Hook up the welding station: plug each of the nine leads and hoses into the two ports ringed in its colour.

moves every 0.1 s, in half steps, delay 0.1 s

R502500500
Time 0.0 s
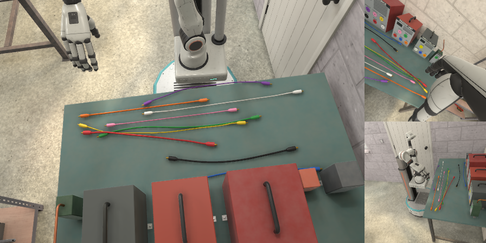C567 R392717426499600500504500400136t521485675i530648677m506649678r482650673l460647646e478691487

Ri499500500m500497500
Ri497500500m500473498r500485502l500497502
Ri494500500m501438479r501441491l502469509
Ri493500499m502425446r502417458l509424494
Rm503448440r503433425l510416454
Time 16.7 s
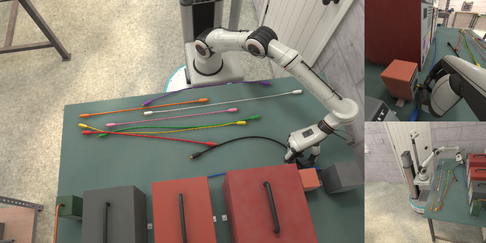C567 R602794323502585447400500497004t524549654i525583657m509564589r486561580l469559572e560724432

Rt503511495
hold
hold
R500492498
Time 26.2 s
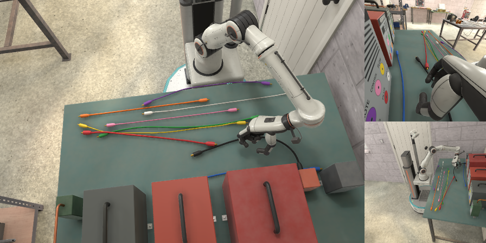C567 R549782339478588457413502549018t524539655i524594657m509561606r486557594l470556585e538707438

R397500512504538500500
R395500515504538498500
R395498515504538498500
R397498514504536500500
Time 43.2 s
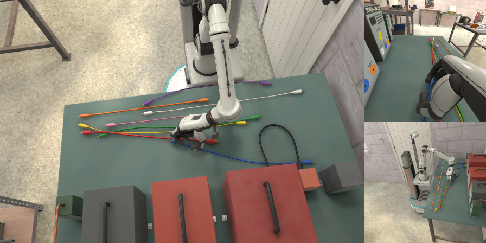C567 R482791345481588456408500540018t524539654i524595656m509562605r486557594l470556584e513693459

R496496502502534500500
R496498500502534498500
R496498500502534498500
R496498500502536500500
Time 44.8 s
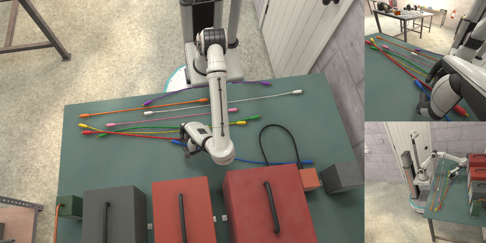C567 R477789348458590490478501598018t524539654i524595656m509562605r486557594l470556584e512711424

hold
hold
hold
R483510512500508500500
R466524523500516498500t500504500i500498500
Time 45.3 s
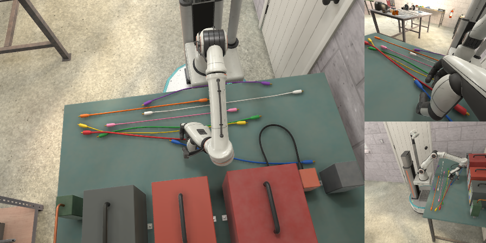C567 R477789348458590490480501598018t524539654i524595656m509562605r486557594l470556584e512711423

R455540531500520498500t500506500i501492500
R457548532500520500500i501490500
R472548521500512500500i500495500
R489536509500504500500i500496500
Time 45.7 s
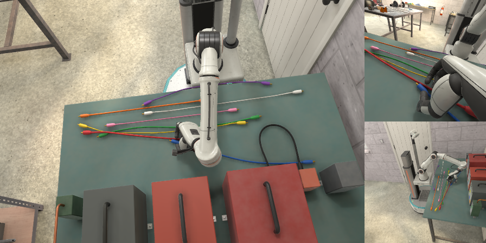C567 R468798354457590496493501600010t524544654i525588656m509562605r486557594l470556584e507712422

R498518504t500501500
R500508502500500498500t500503500i500501501
Rt500504500
Rt500504500
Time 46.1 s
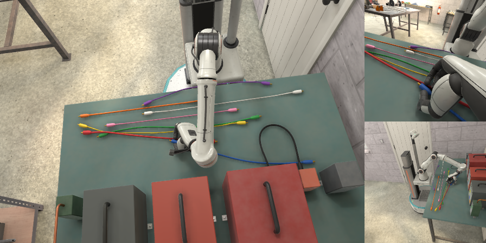C567 R467802355458591497495501600006t524547654i526585655m509562605r486557594l470556584e506713421

Rt500500501i499502502
Rt500503498i499498500m500500499r500500499l500500499
Rt501507496i501494498m500500495r500500496l500500496
Rt501511495i501490497
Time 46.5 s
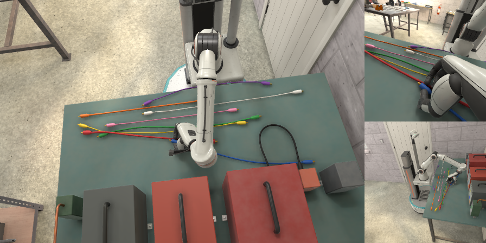C567 R467802355458591497496501600004t524549655i526586655m509562605r486557594l470556584e506713421

Rm500500495r500500496l501501496
Rm500500496r500500496l501501496
Rm500500496r500500496
Rt501509496i501491497m500500496r500501496l500501497
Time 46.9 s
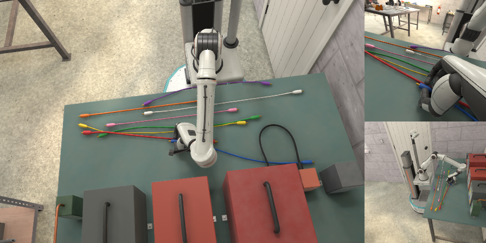C567 R467802355458591497496501600000t524552653i526584654m509562598r486557588l470557579e506713421

Rm500500496r500501496l500501497
R500492500500498500500m500500496r499501496l500501497
R500472498500494502500m500500496r499501496l500501497
R494444497498486502500t502510496i502490496m500501497
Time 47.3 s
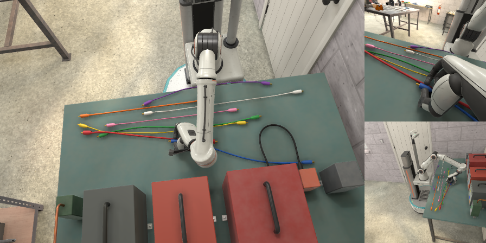C567 R467801355458591497494501600000t524552653i526583655m509562592r486558582l470558574e507712422

R485420493498476502500t501506498i501493498m500501497r500502498l500501498
R477416490500470502500t501505498i501495498m500502498
R472424483500466504500t501507497i501494497r500502499
R466440479498464504500t501508496i501493496r499502499
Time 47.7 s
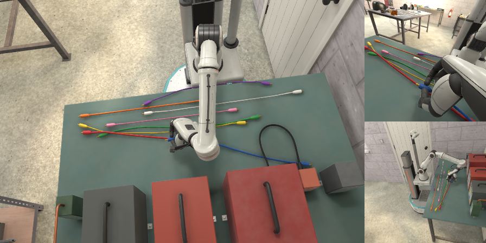C567 R464787353458590490479501598000t524551654i526583656m509563589r486560580l469559572e507707428

R462458478498462504500t501509496i501492496
R457476476498462504500t502510495i502491495
R455488474498464504500
R453498475498464504500t502512495i502489495
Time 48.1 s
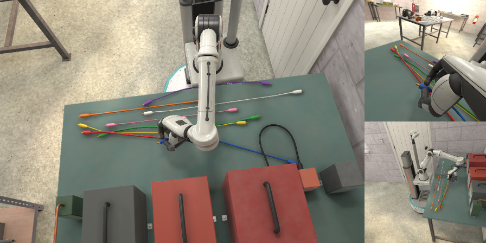C567 R456777347461589478452501588001t524551654i526583656m509564589r485561579l469560572e507703435

R453504473496462504500
R451512473496462504500
R451514473496462502500
R449518471496462502500
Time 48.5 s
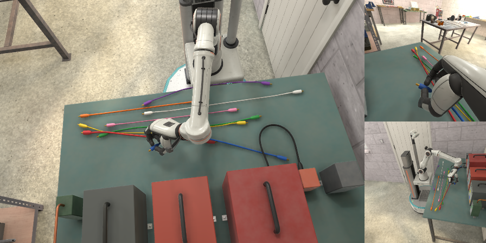C567 R445779339467588466428500569001t524552655i526583656m509564589r485561579l469560572e505699442

R449516471496462502500
R451518471496462502500
R449516473496464502500
R449516471496464500500
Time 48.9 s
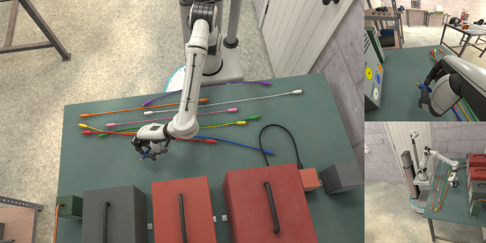C567 R435782332475587457413499549001t524552655i526583656m509564589r485561579l469560572e502698444

R449516471494462501500
R447516469494462501500
R445514469496462500500
R444510465496462500500
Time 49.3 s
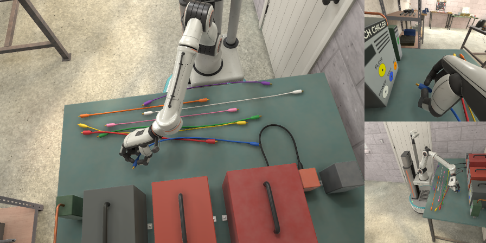C567 R425786325488586450403499523001t524552655i526583656m509564589r485561579l469560572e498698445

R442506464494464501500
R450510459494470501500
R465518453494476501500
R483524455496484500500
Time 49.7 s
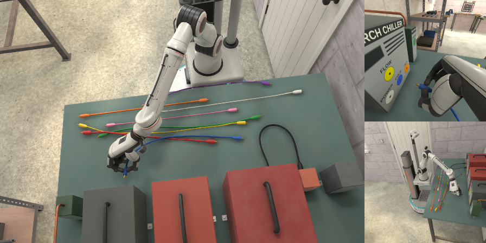C567 R413789315503585447400499494001t524552655i526583656m509564589r485561579l469560572e489703440

R492522465498490502500
R500514480
R501506494498498500500
Rt501510495i502491496
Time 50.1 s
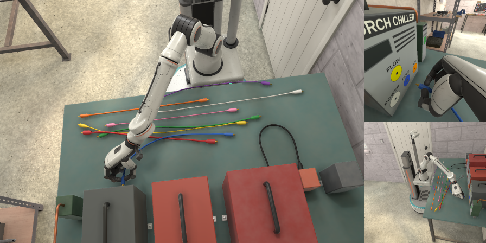C567 R412793308506585448401499487001t524552655i526583656m509564589r485561579l469560572e486706436

R500498502t501506497i501495498
Rt501505497i501496498
Rt501505498
hold
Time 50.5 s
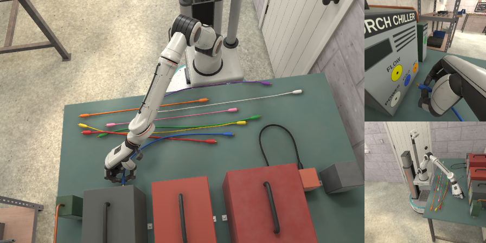C567 R412793308506585447401499486001t524551654i526583656m509564589r485561579l469560572e486706436

R502498502
hold
hold
hold
R501494486
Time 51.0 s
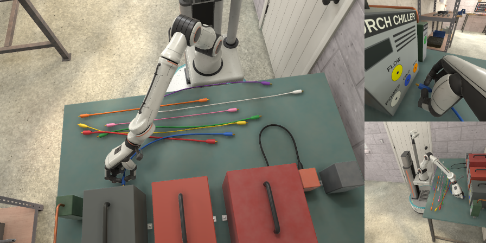C567 R412793308506584447401499486001t525551655i526583656m509564589r485561579l469560572e486706436

R501492470498502500500
R503496468
R502496478500500500500t501506497i501494497
R501496486t501507497i501493497
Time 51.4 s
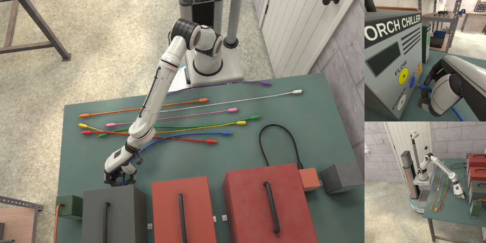C567 R412793303506584446401499487001t525551655i526583656m509564589r485561579l469560572e485708433

R501496492t501509496i501492496
R502498496t501507497i501494497
R502496496498500500500t501505498i501496498
R502496498
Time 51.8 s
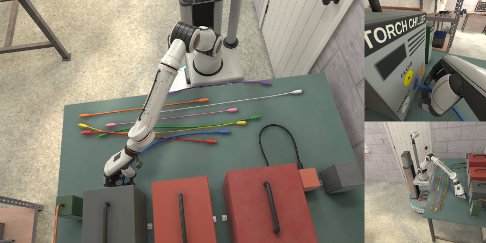C567 R412793300506584447401499487001t524551655i526583656m509564589r485561579l469560572e485710431

R502496498
R502494496t501506497i501495497
R502490496t501507497i501493497
R504486496t502509496i501492496
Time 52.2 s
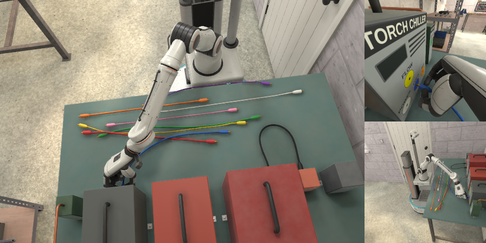C567 R412793300506584446401499487001t524551655i526583656m509564589r485561579l469560572e485710430

R503484494i501491496
Rt503511495i502490495
R502494498500500500500i502489495
hold
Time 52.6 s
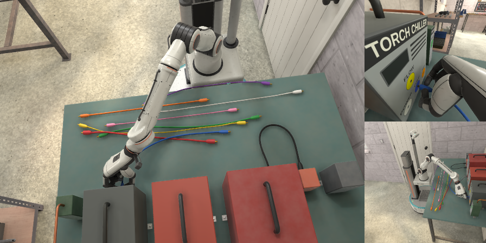C567 R412791299506584446401499487001t523552654i526583656m509564589r485561579l469560572e485710430

hold
R503494494t504515492i503486492
R505494489t504516492i503485492
R507494487t504517491i503484491
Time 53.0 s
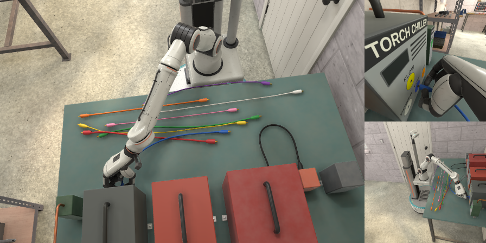C567 R412791299506584446401499488000t523552654i526583656m509564589r485561579l469560572e485710430

R507496487t504517492
R507496485
R506494483
hold
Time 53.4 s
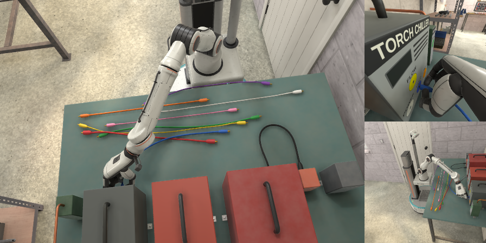C567 R412791297506584446401500488000t521552654i525583657m509564589r485561579l469560572e485711429

hold
hold
hold
R505494489
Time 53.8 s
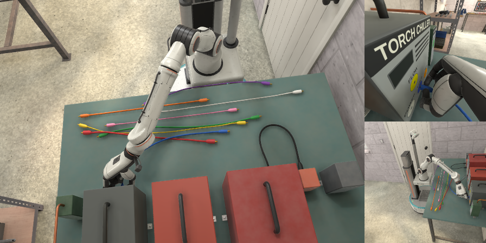C567 R412791297506584446401500488000t521552654i525583657m509564589r485561579l469560572e485711429

R507494487
R507494487
R507494487
Rt508517492
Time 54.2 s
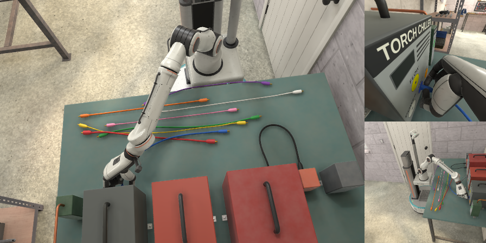C567 R412791296506584446401500488000t521552654i525583657m509564589r485561579l469560572e485712428

hold
Rt506517492
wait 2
R505494493
R504494498
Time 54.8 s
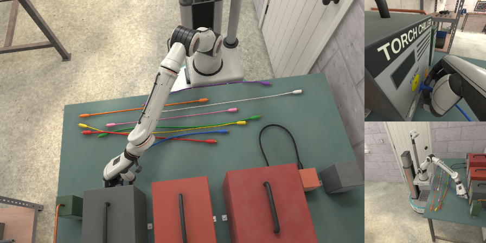C567 R412791296506584446401500488000t520552654i525583657m509564589r485561579l469560572e485712428

R502494504
R503496506
hold
R502494504
hold
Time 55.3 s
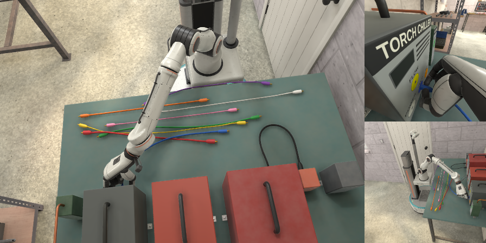C567 R412791296506584446401499487000t522553654i525583657m509564589r485561579l469560572e485711429

hold
Rt502508496i502491495
R502492504t499500500i500499500
Rt500499500i500501500
Rt500498500i500502500
Rt501497500i500502500
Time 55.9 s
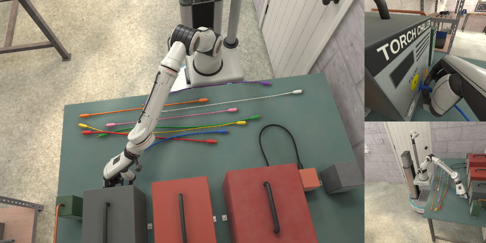C567 R413791297506584446401499487001t522552655i525584658m509564589r485561579l469560572e485711429

Rt500495500i499504500m500499503r500499502l500499502
Rt501493500i499505499m500499508
Rt502494500m500499508r500497508l501497507
Rm500500509r500498505l501498504
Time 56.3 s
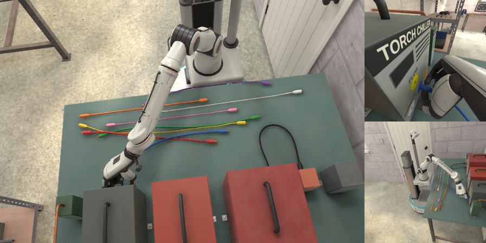C567 R413791297506584446401499487010t522545654i525589657m509563594r486560582l468558574e485711429

R500496502t501500500i500499500m500499508r501496506l501498507
R501482510t500495500i499505500m500500503r501498505l501499506
R504462518500496500500m500500503
R515438529500488500500m500500503r500500503
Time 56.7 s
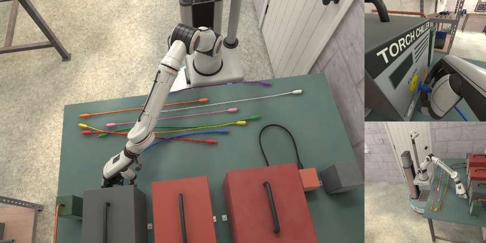C567 R413788298506584446401499487015t524541654i524593657m509562602r487556590l470555583e485710430

R530424537502482500500r499501502l500500501
R546418542502476502500r499501502
R559422542504470502500
R571436547504466500500
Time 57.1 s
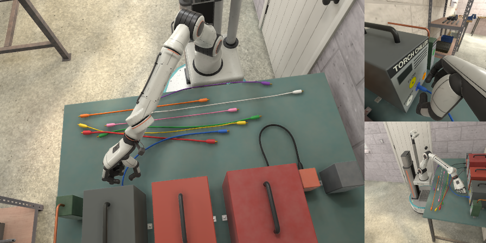C567 R422771307514585449405498470019t524538654i524595657m509562605r486557593l469555584e491701443

R582450554504464500500
R588466558504464500500
R590478559504462500500
R590488559504462500500
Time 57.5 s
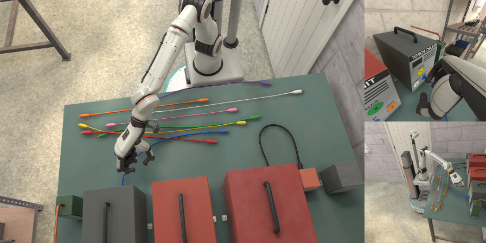C567 R439764317524586456414498449019t524538654i524595657m509562605r486557593l469555584e496695455

R592492559504462498500
R594496559504462498500
R594498559504462500500
R593498561504462500500
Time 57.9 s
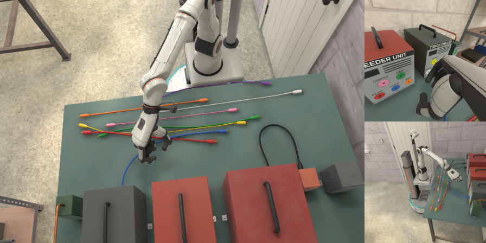C567 R459763330533588465431498428019t524538654i524595657m509562605r486557593l469555584e503692468

R592500559504464500500
R592502559502464500500
R592504559502462500500
R592508559504462500500
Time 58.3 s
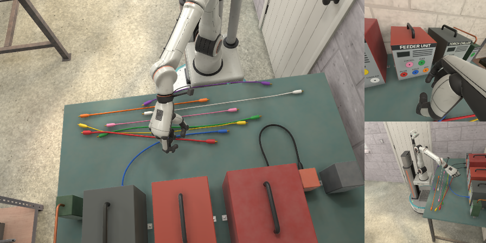C567 R479763344539589476452497412019t524538654i524595657m509562605r486557593l469555584e510691480

R592516557504462500500
R588528556504462500500
R586540554504462502500
R577556549502466500500
